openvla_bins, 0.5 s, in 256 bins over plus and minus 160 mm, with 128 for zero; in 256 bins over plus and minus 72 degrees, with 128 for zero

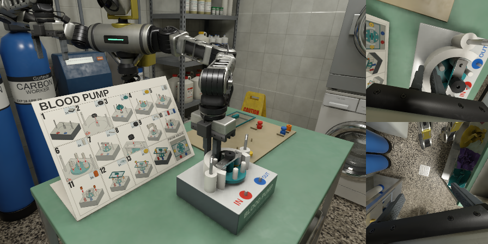R -507 -256 890, -1 92 40, 96 13 -26, 110. L 79 92 633, 3 90 44, 72 29 -64, 17. Base. Camera 440, 1 -92 -40

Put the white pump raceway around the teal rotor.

128 128 128 128 128 128 255 128 128 128 128 128 128 63 128 128 128
